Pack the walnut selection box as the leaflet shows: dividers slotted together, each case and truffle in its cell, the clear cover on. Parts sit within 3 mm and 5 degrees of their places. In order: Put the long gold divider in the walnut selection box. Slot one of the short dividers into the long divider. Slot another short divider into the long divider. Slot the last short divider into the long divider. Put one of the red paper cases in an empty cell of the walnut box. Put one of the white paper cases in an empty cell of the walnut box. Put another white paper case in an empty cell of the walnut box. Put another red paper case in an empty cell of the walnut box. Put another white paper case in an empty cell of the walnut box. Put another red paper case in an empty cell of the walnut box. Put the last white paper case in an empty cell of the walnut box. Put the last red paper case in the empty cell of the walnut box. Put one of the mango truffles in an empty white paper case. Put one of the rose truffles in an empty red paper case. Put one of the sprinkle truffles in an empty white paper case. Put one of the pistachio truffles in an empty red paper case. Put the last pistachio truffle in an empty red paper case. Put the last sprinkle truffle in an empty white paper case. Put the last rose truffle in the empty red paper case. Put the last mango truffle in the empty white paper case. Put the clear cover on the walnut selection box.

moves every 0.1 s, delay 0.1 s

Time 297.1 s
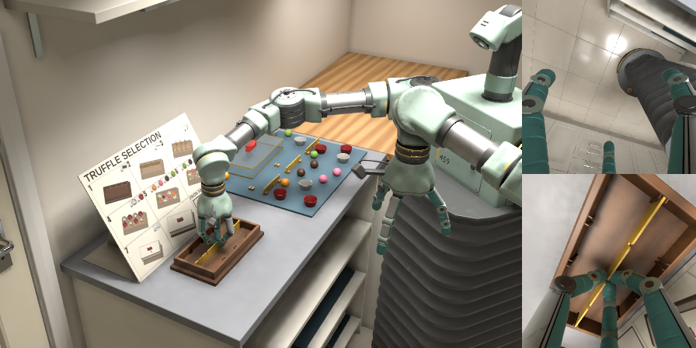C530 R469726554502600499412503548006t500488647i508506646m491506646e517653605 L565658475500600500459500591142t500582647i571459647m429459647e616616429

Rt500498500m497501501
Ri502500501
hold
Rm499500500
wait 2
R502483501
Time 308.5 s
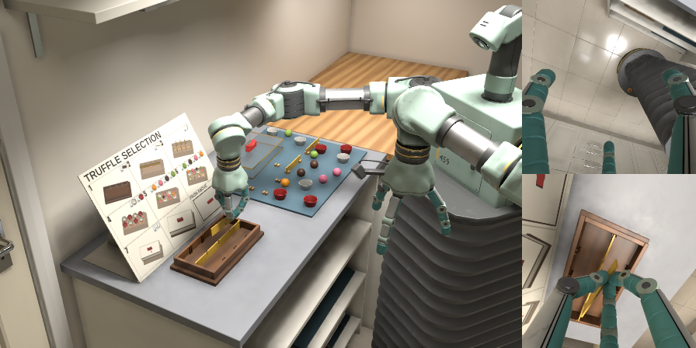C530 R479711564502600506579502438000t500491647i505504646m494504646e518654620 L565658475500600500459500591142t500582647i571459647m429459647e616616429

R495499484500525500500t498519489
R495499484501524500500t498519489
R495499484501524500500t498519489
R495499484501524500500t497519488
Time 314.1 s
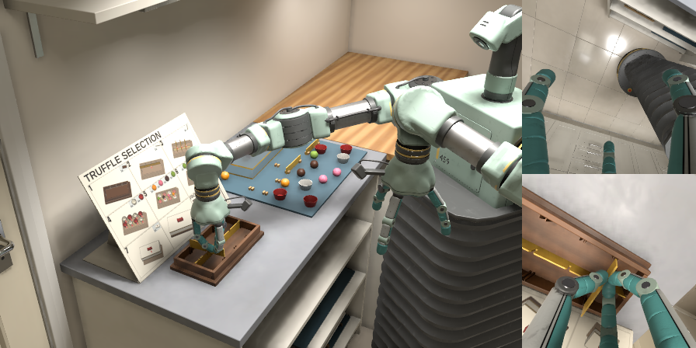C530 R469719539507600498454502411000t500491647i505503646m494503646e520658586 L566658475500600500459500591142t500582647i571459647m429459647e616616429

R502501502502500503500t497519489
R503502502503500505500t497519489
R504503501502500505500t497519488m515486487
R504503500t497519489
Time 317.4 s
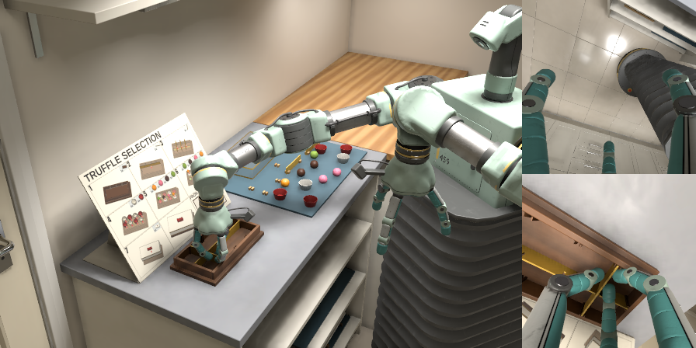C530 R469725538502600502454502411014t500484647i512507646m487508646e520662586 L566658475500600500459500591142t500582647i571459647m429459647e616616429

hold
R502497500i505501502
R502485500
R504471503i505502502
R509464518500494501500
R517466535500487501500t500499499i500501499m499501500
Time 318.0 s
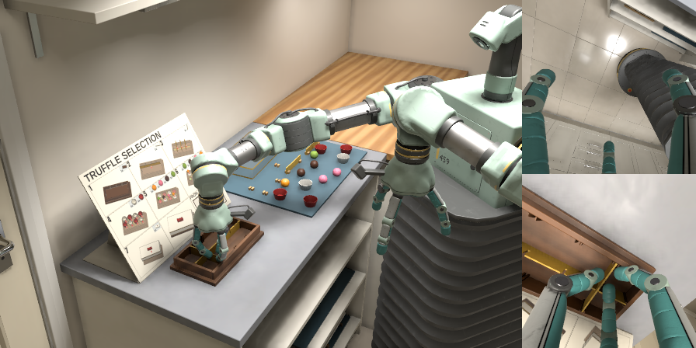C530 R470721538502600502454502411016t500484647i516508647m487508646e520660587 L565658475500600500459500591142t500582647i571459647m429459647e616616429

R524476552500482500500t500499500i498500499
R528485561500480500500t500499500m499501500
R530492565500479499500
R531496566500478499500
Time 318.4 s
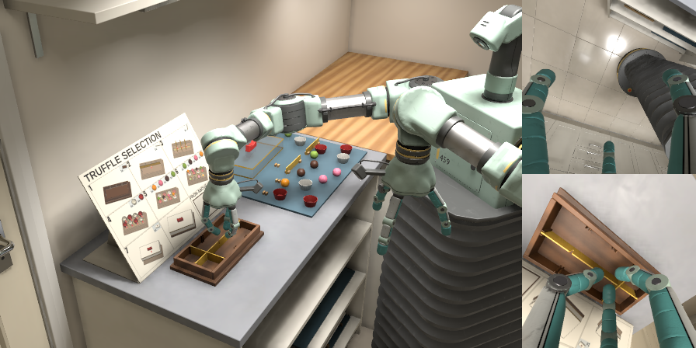C530 R476712551500600502470502405018t500483647i515509647m486508646e517657608 L566658475500600500459500591142t500582647i571459647m429459647e616616429

R531498566500478499500
R531499566500478499500
R531498565500479499500
R531498565500479499500
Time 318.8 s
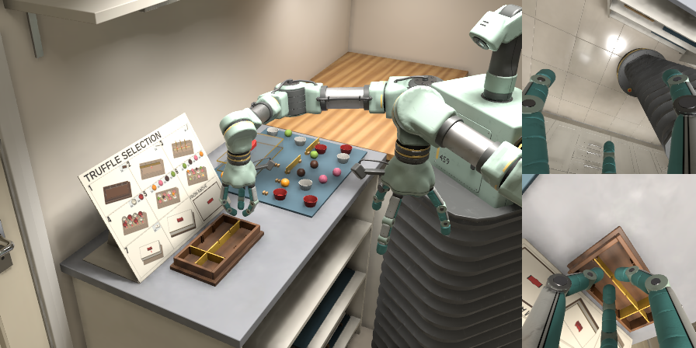C530 R485712573500600502494502400018t500483647i515509647m486509647e521656633 L565658475500600500459500591142t500582647i571459647m429459647e616616429

R530498565500479500500
R530499565500478500500
R530499565500478500500
R531499564500478499500
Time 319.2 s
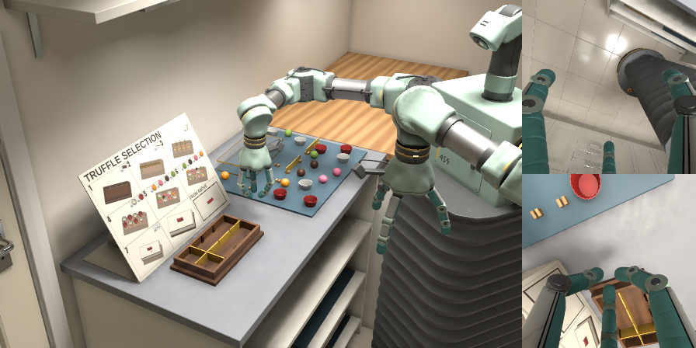C530 R495712595499600501519501402018t500483647i515509647m486509647e531655655 L565658475500600500459500591142t500582647i571459647m429459647e616616429

R531499564500479499500
R531499564500479499500
R530499564500479500500
R530499564500479500500
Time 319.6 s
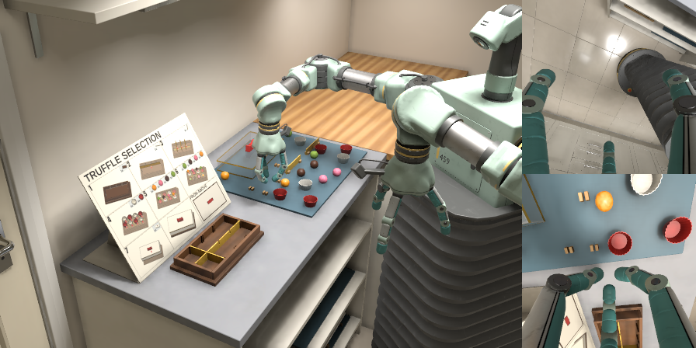C530 R504712616499600501542501409018t500483647i515509647m486509647e546651673 L565658475500600500459500591142t500582647i571459647m429459647e615616429

R530500564500479500500
R530500564500479500500
R531500564500478500500
R530500563500478500500
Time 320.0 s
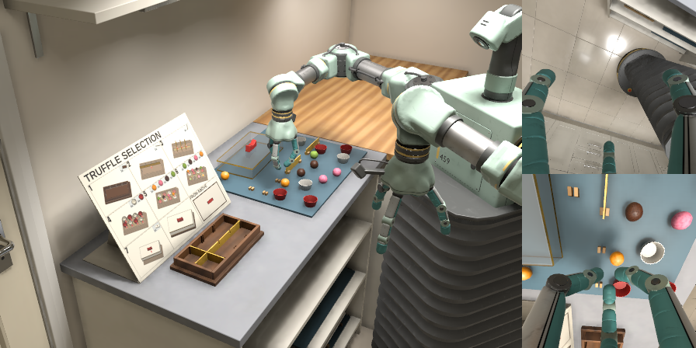C530 R514712638499600500563501422018t500483647i515509647m486509647e565647687 L565658475500600500459500591142t500582647i571459647m429459647e615616429

R530502562500479499500
R528503560500480500500e550486515
R525506552500482500500e540489510
R520509541500485500500e531493507
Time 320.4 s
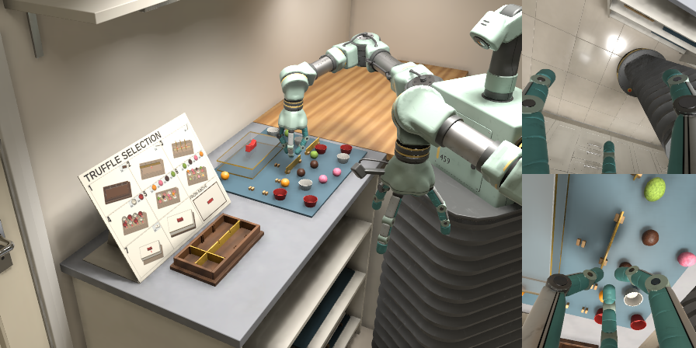C530 R523713659500600500580500440018t500483647i515509647m486509647e583641694 L565658475500600500459500591142t500582647i571459647m429459647e615616429

R513508526500490500500e516496503
Re506498501
R503501504
hold
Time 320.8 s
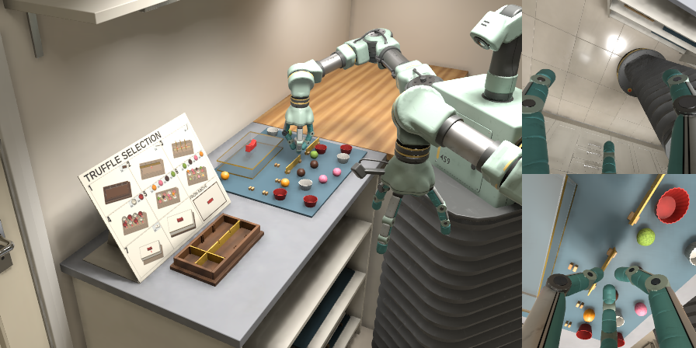C530 R528716670500600499587500451018t500483647i515509647m486509647e591639696 L565658475500600500459500591142t500582647i571459647m429459647e615616429

hold
hold
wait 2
R500498498
R500498497
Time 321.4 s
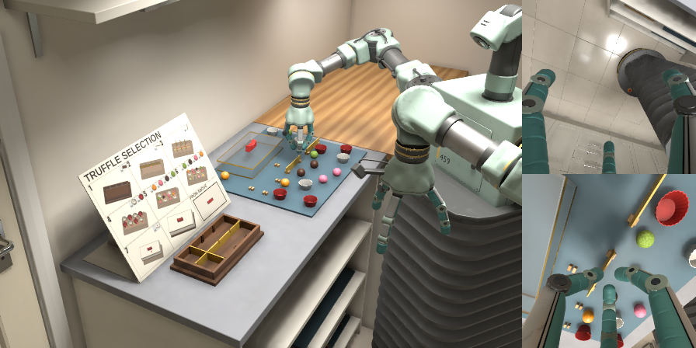C530 R528716670500600500587500452018t500483647i515509647m486509647e591639696 L565658475500600500459500591142t500582647i571459647m429459647e615616429

hold
hold
hold
R502510501
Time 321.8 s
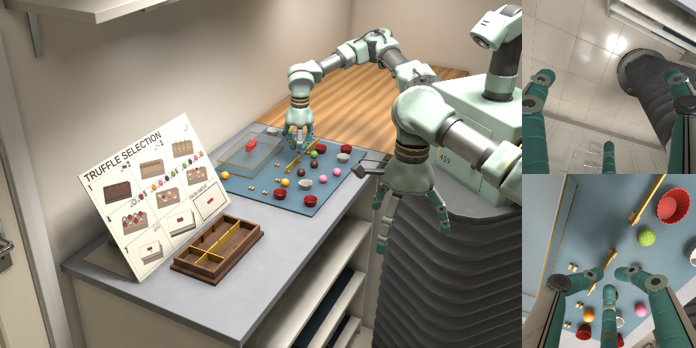C530 R528716669500600500587500451018t500483647i515509647m486509647e591639696 L565658475500600500459500591142t500582647i571459647m429459647e615616429

R502521502500499500500
R502528502
R501525501
R501516500
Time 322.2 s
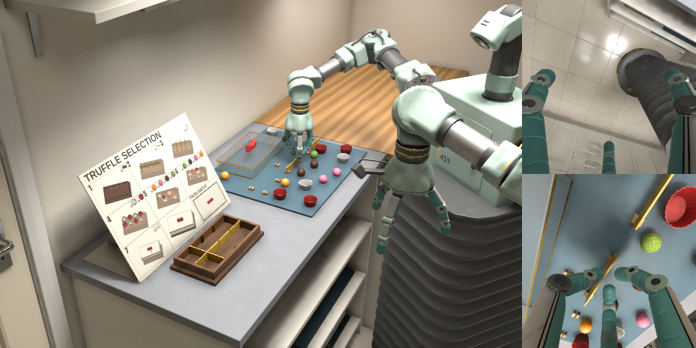C530 R528723670500600500588500452018t500483647i515509647m486509647e590639695 L565658475500600500459500591142t500582647i571459647m429459647e615616429

R501507500
hold
Rt500504500i496498500m503498500
Rt500505500i495497500m504497500
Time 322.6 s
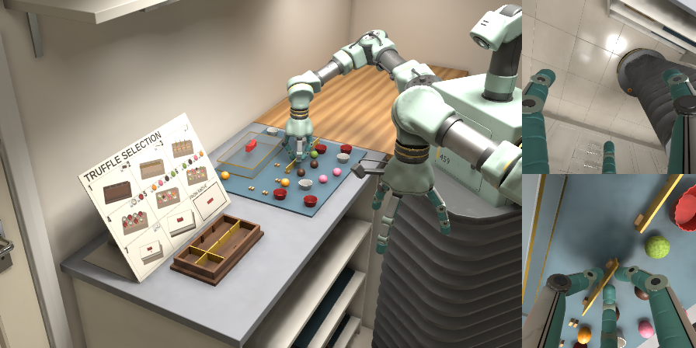C530 R528726670500600500588500452017t500483647i515509647m486509647e588640695 L565658475500600500459500591142t500582647i571459647m429459647e615616429

Rt500505500i495497500m504497500
Rt500505500i495497500m504497500
Rt500505500i495497500m505497500
Rt500501500i495497500m505497500
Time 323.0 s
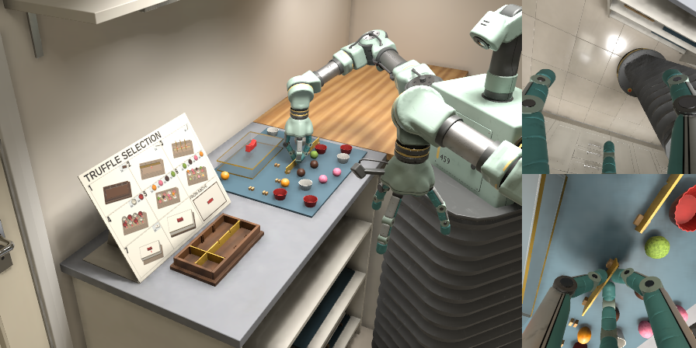C530 R528726670500600500588500452006t500489647i509506647m490506647e588640695 L565658475500600500459500591142t500582647i571459647m429459647e615616429

Rt500504498i495497497m504498498
Rt500510494i488492491m511493492
Rt500517490i482489486m517489487
Rt500518489i481487485m519488485
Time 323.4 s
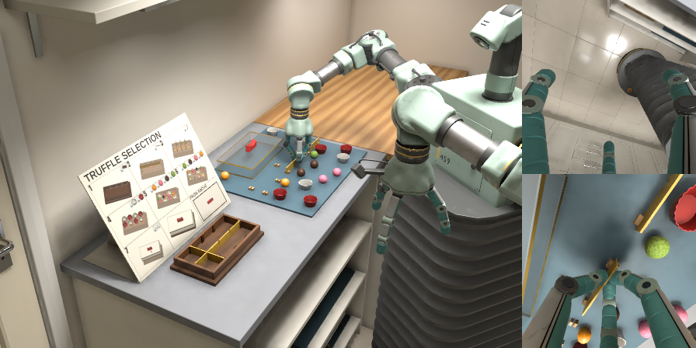C530 R528726670500600500588500452000t500490646i506504646m493504646e588640695 L565658475500600500459500591142t500582647i571459647m429459647e615616429

Rm518488486
Rt500517490m517488487
hold
R501495499i483487486
R501488499
R502479500
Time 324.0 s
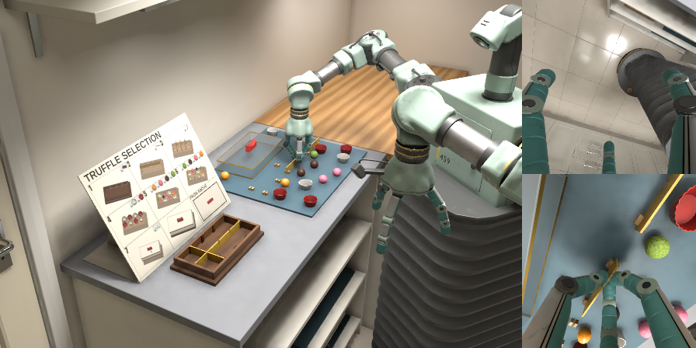C530 R528726670500600500588500452000t500491646i505504646m494504645e588640695 L565658475500600500459500591142t500582647i571459647m429459647e615616429

R502470500e506499501
R502471500
R501479499
hold
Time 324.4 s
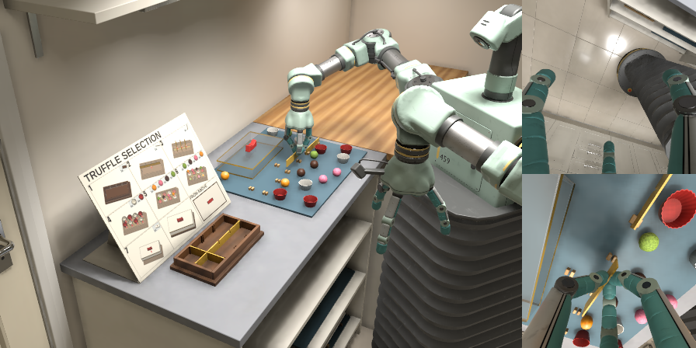C530 R528718670500600500588500452000t500491646i505504646m494504645e591639696 L565658475500600500459500591142t500582647i571459647m429459647e615616429

hold
Ri484486487m516487487
hold
R500498498500501500500
R496493487501505500500
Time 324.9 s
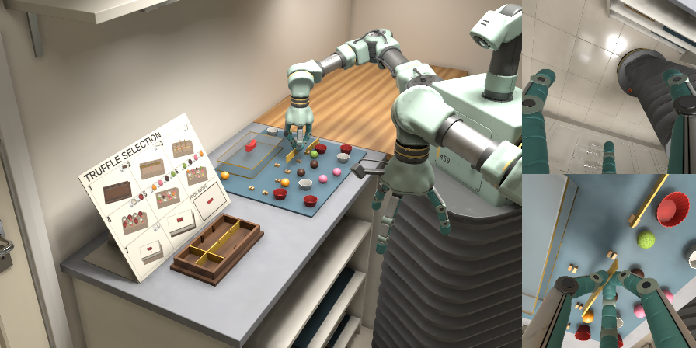C530 R528716670500600500588500452000t500491646i505504646m494504645e591639696 L565658475500600500459500591142t500582647i571459647m429459647e615616429

R490488473501511500500
R483487456501517500500
R477489444501521500500
R474493437501523500500
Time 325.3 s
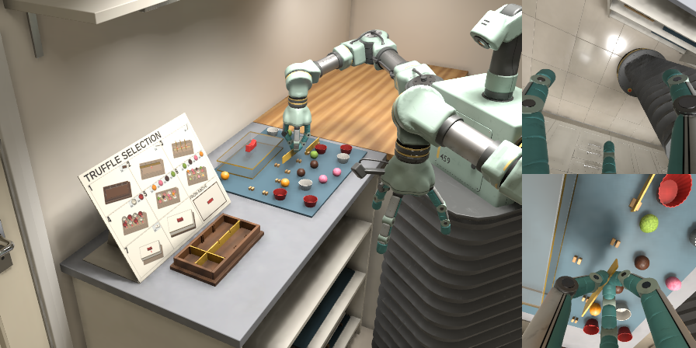C530 R525714663500600500583500444000t500491646i505504646m494504645e586640695 L566658475500600500459500591142t500582647i571459647m429459647e615616429

R473495435501524499500
R473496435501524499500i485485487m515486487
R473496434501524500500
R473496434501524500500
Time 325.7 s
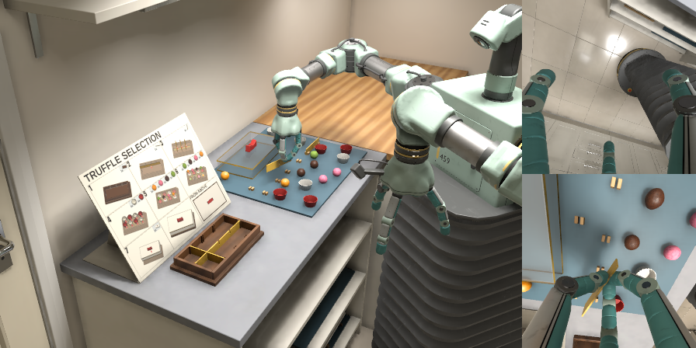C530 R516712643501600502565501424000t500491646i505504646m494504645e568645688 L565658475500600500459500591142t500582647i571459647m429459647e615616429

R473497434501524500500
R473497434501524500500
R473498434500524500500e445512448
R473497434500524500500
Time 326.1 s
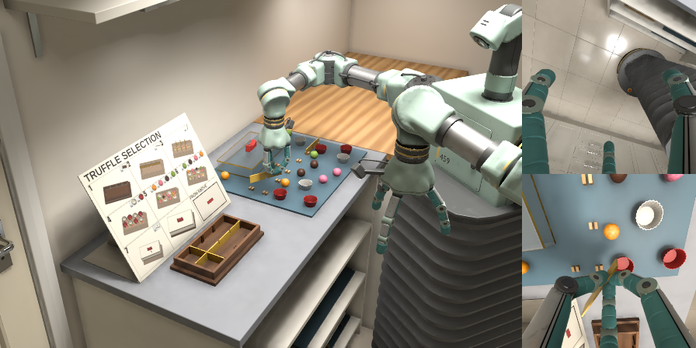C530 R506712621502600503542502409000t500491646i505503646m494503645e548651675 L565658475500600500459500591142t500582647i571459647m429459647e615616429

R473498435500524500500
R473498435501524499500
R473499435501524499500
R473499434501524499500
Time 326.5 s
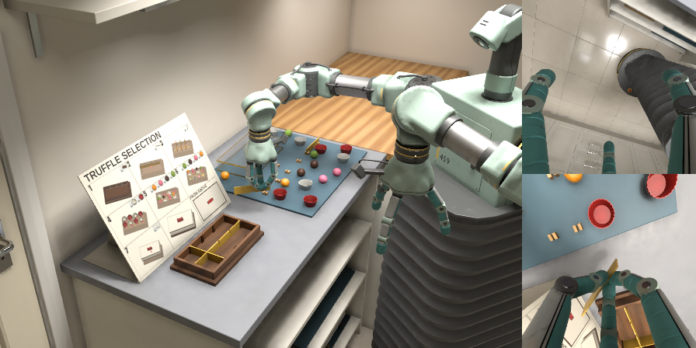C530 R497711599503600502515502401000t500491646i505503646m494503645e533654658 L565658475500600500459500591142t500582647i571459647m429459647e615616429

R473499434500524500500
R473498434500524500500t500518489i486485488m514486488
R473499435500524500500
R474500436500524500500
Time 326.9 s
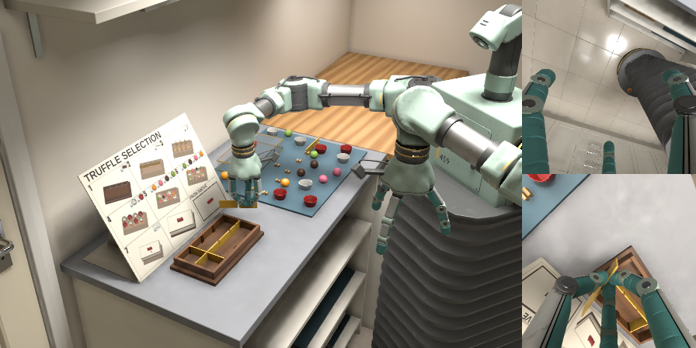C530 R487712577505600502488503401000t500491646i505503646m494503645e522657636 L565658475500600500459500591142t500582647i571459647m429459647e615616429

R475503438500523499500
R479507447500521500500
R483510458500517500500
R490508475
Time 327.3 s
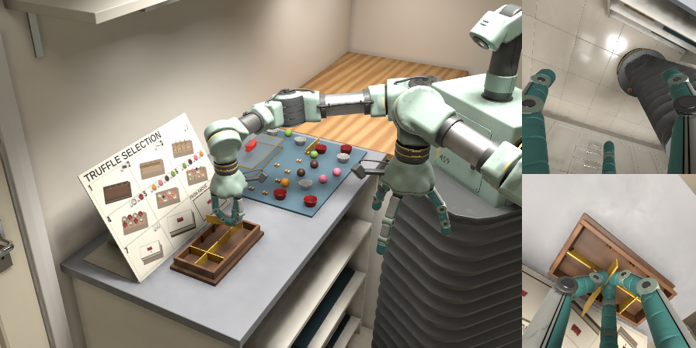C530 R479713557507600501462504408000t500491646i505503646m494503645e517658612 L565658475500600500459500591142t500582647i571459647m429459647e616616429

R496504489500505501500
hold
hold
hold
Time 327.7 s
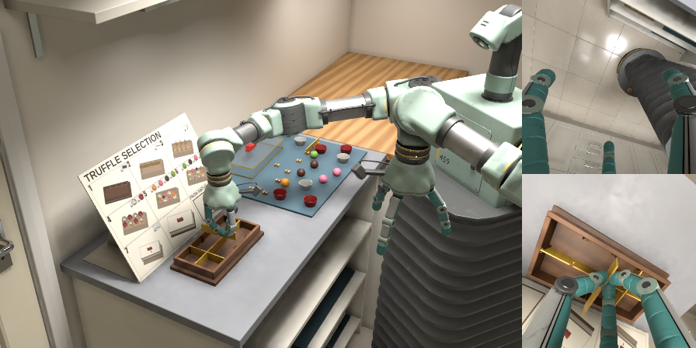C530 R476715550507600501453504412000t500491646i505503646m494503645e517659604 L566658475500600500459500591142t500582647i571459647m429459647e616616429

Ri487485489m513486489
hold
hold
hold
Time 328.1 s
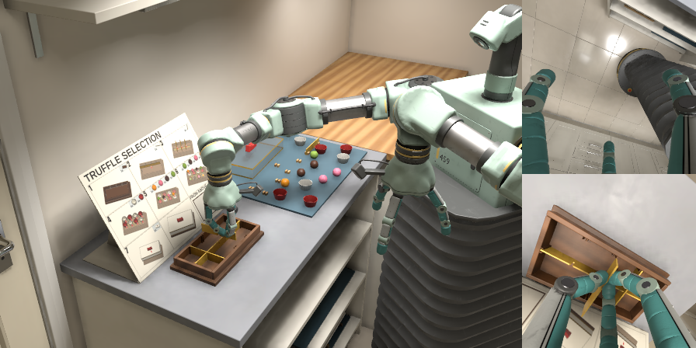C530 R476715550507600501453504412000t500491646i506503646m494503645e517659605 L566658475500600500459500591142t500582647i571459647m429459647e616616429

hold
R501502502498500500500
R501506502497500500500
R501510501
R501511501
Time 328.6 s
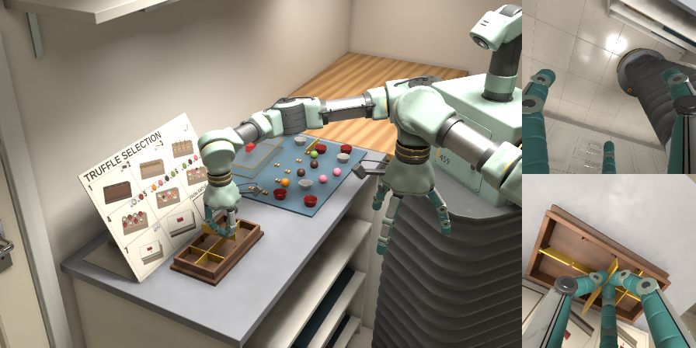C530 R476716550507600499453502412000t500491646i505503646m494503645e517660605 L566658475500600500459500591142t500582647i571459647m429459647e616616429

R499507501
R498503502
R499500502
R500500502t500519488i488485489m512485489
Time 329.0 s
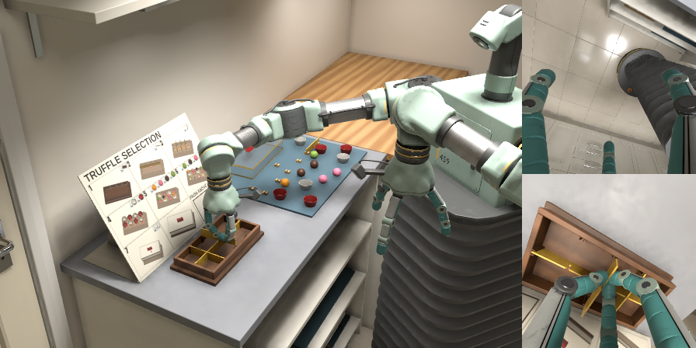C530 R475719550507600498453501412000t500491646i505503646m494503645e518662605 L565658475500600500459500591142t500582647i571459647m429459647e616616429

R501501501501500503500
R502503501502500505500
R503503500503500505500
R504503500
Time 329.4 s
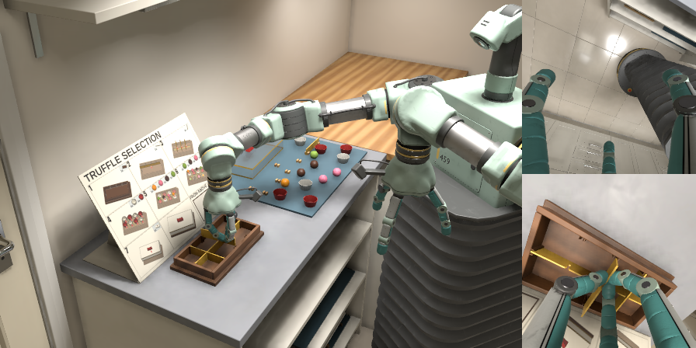C530 R475720550505600499453501412000t500491646i506503646m494503645e518662606 L566658475500600500459500591142t500582647i571459647m429459647e616616429

R503504500
R502505500
hold
Ri489485489
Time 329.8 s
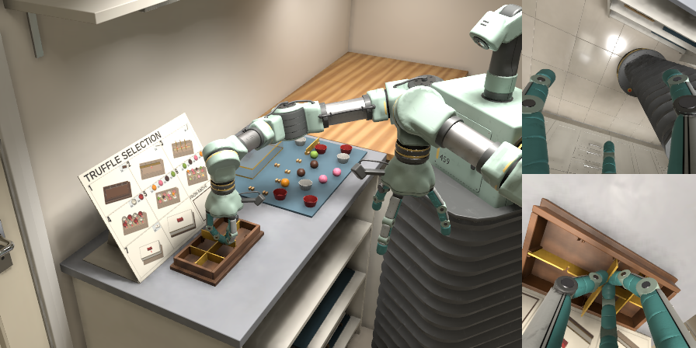C530 R476722550502600501453502412000t500491646i506503646m494503645e518664606 L565658475500600500459500591142t500582647i571459647m429459647e616616429

R502499501
hold
Ri489485490m511485490
hold
R502500501
R502503501
R502506501500500501500
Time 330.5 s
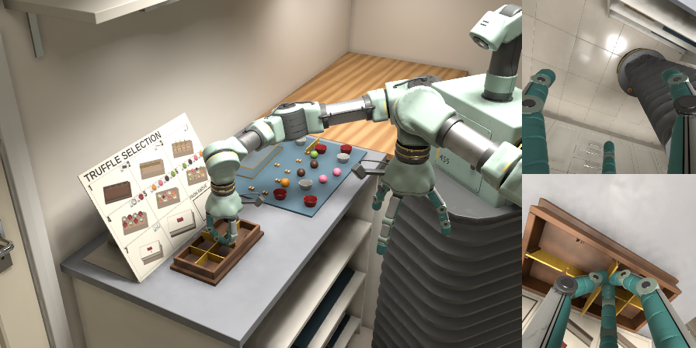C530 R476722550502600501453501412000t500491646i506503646m494503645e518664606 L566658475500600500459500591142t500582647i571459647m429459647e616616429

R502507501
R502506501501499501500
R501504501
R501503501501500501500t500510495i494493496m506493496
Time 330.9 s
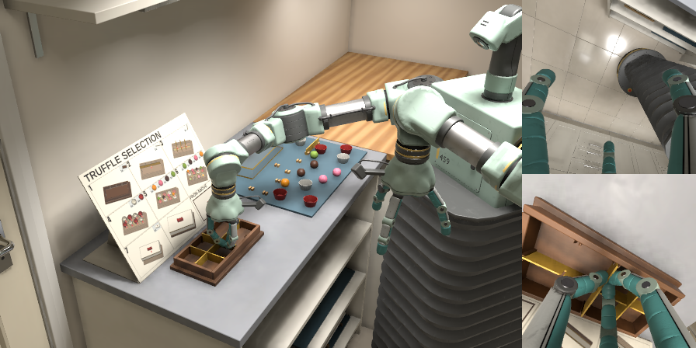C530 R476724550501600501453501412000t500491646i506503646m494503645e518665606 L566658475500600500459500591142t500582647i571459647m429459647e616616429

Rt500500501i499500500m501500500
Rt500498500i501501500m499501500
Rt500497499i502501499m498501499
Rt500497499i503501499m497501499
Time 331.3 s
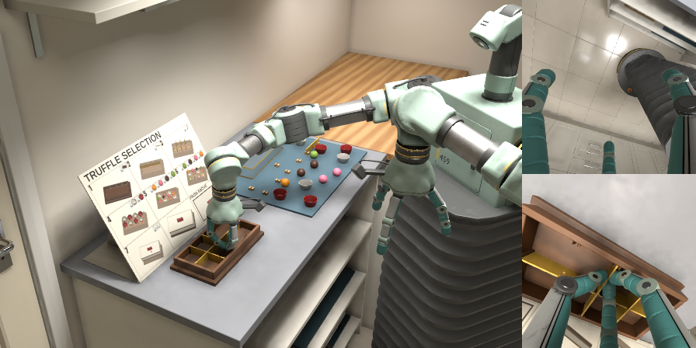C530 R476725550500600502453502412002t500489647i506505647m493505646e519666606 L566658475500600500459500591142t500582647i571459647m429459647e616616429

Rt500497500i504501500m496501500
Rt500499500
hold
Ri501500500m499500500
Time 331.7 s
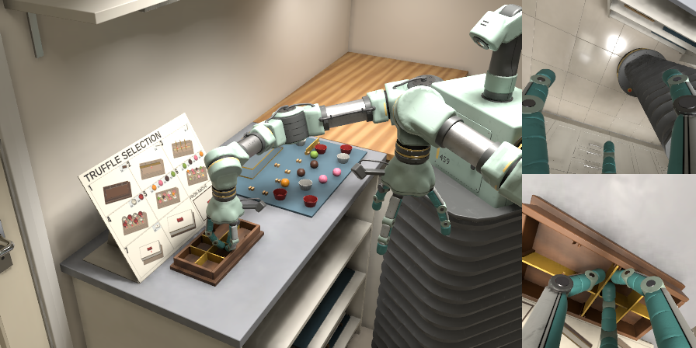C530 R476726550500600502453502412009t500486646i510506646m489506646e519666606 L566658475500600500459500591142t500582647i571459647m429459647e616616429

hold
hold
hold
R502484501
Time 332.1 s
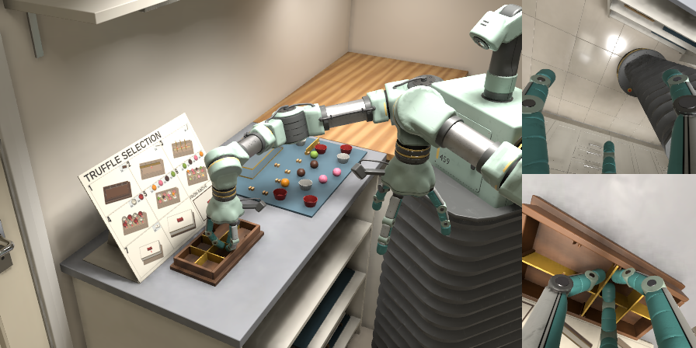C530 R476725550500600502453502412010t500486646i510506646m489506646e519666606 L566658475500600500459500591142t500582647i571459647m429459647e616616429

R503470503500499500500t500498500i503501500m497501500
R509462518500494500500i504502500m497502500
R518466535500488500500t500498501m497502501
R525476552499484500500
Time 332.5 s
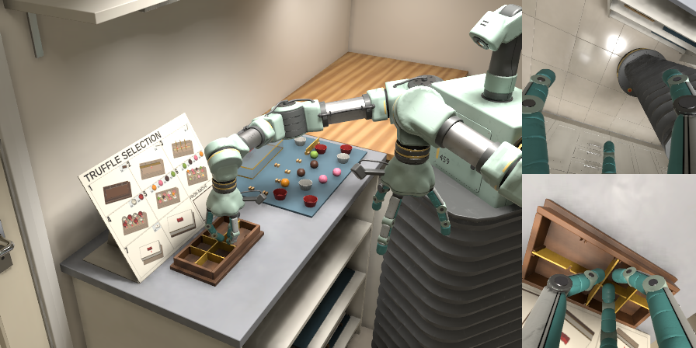C530 R476719552500600502455502411013t500485646i512507646m487507646e518662608 L565658475500600500459500591142t500582647i571459647m429459647e616616429

R529485561499482500500
R530492564500481500500t500499500
R531496564500481499500
R531497564500481499500
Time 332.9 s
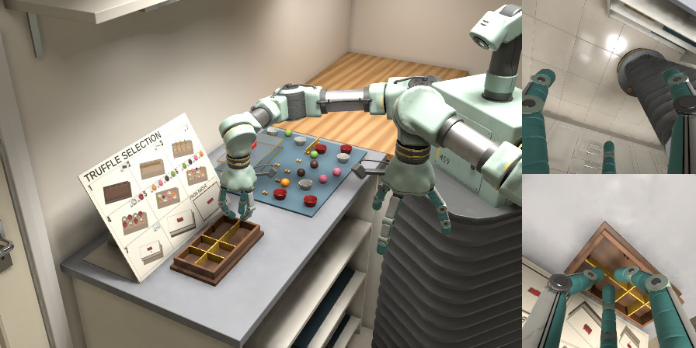C530 R485712570499600501473501404017t500484647i514508646m485508647e521658630 L566658475500600500459500591142t500582647i571459647m429459647e616616429

R532498564500482499500
R532498564500482499500
R532498564500482499500
R531498564500481500500
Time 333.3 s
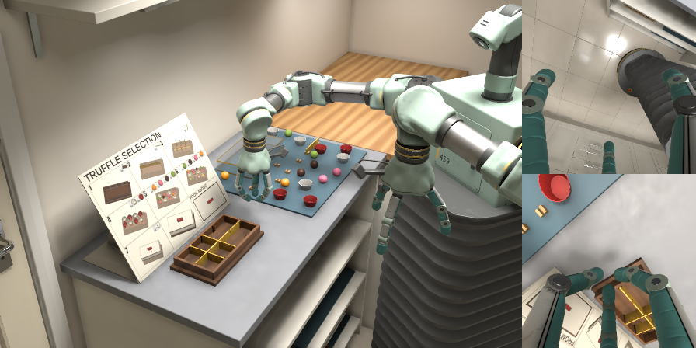C530 R495712591499600501494501400017t500483647i514508646m485508647e530657652 L565658475500600500459500591142t500582647i571459647m429459647e616616429

R531498564500481500500
R531498564500482500500
R531498564500482500500
R532499564501482499500
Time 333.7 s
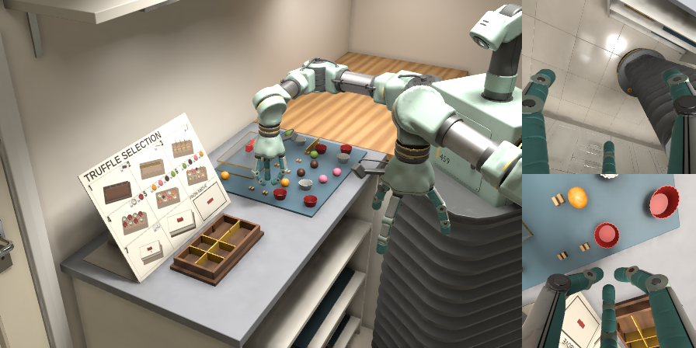C530 R504712612499600500516500401017t500483647i514508646m485508647e544653671 L565658475500600500459500591142t500582647i571459647m429459647e615616429

R532499563501482499500
R532499563500482500500
R531499563500481500500
R531498564500481500500
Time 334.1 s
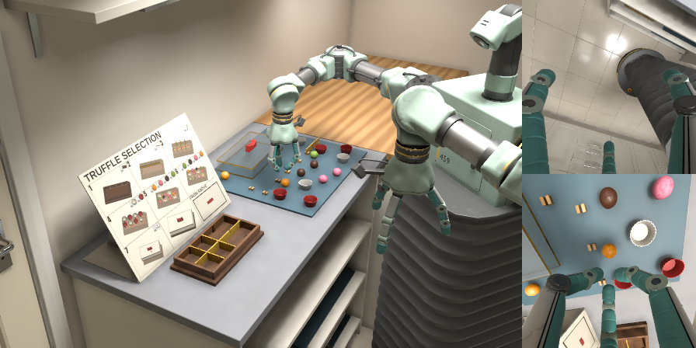C530 R514712634500600500536501407017t500483647i514508646m485508647e562647685 L565658475500600500459500591142t500582647i571459647m429459647e615616429

R532499564500481500500e558480522
R532499564500482500500e556481517
R531499563500482500500e554481513
R531499563500482500500e550482509
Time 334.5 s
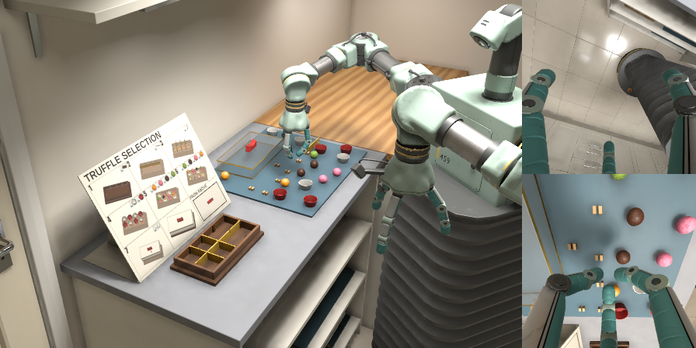C530 R524712655500600500555500416017t500483647i514508646m485508647e582640694 L565658475500600500459500591142t500582647i571459647m429459647e615616429

R531499564501481500500e547483506
R531500564501481500500e542483503
R531500564501481500500e538485501
R531501562500482500500e535489500
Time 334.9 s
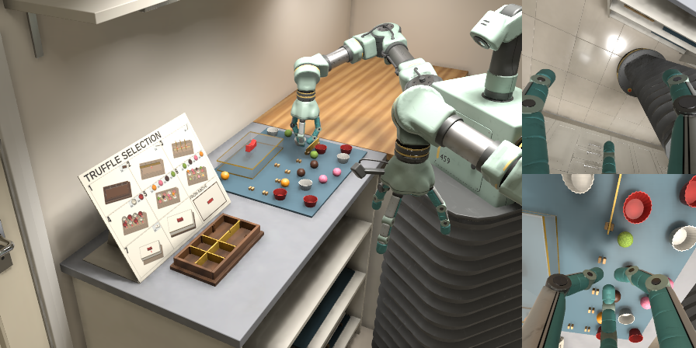C530 R534713676500600500571500430017t500483647i514508646m485508647e599634696 L565658475500600500459500591142t500582647i571459647m429459647e615616429

R530502559500483500500
R526506550500485500500
R520509540501487500500
R513508524
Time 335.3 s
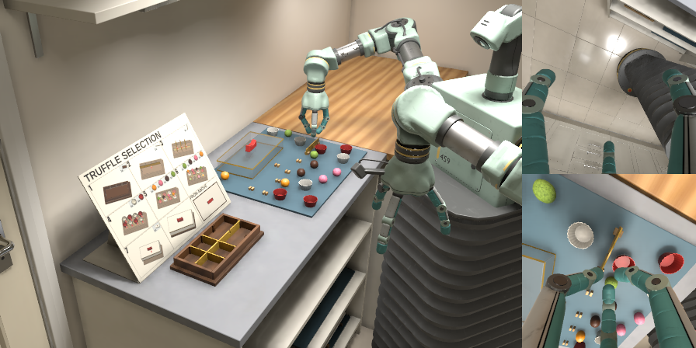C530 R543714696500600499584500445017t500483647i514508646m485508647e610631696 L565658475500600500459500591142t500582647i571459647m429459647e615616429

R507504512
hold
hold
hold
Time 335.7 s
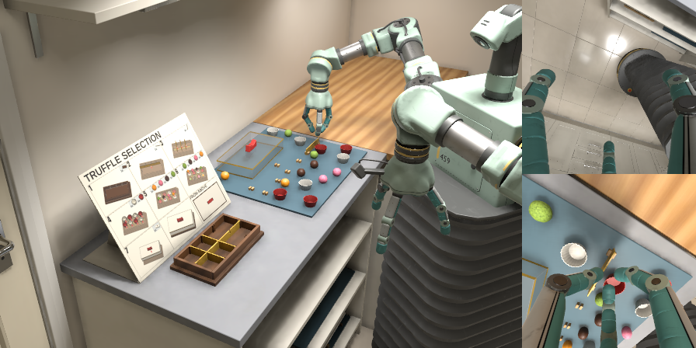C530 R546716703500600500587500451017t500483647i514508646m485508647e611631696 L565658475500600500459500591142t500582647i571459647m429459647e615616429

hold
hold
R501498499
R500498498
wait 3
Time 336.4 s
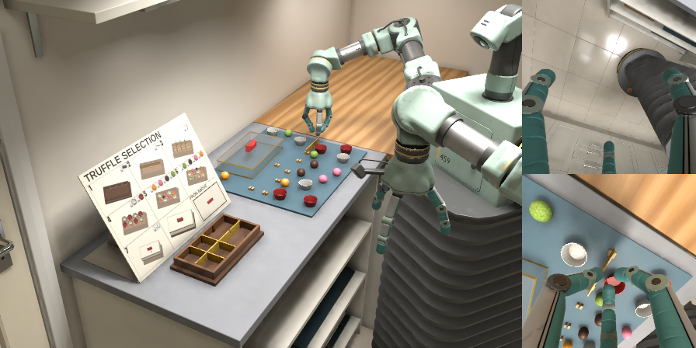C530 R546716702500600500587500451017t500483647i514508646m485508647e611630696 L565658475500600500459500591142t500582647i571459647m429459647e615616429

hold
R502511501500499500500
R502522502
R501528502
R501525502
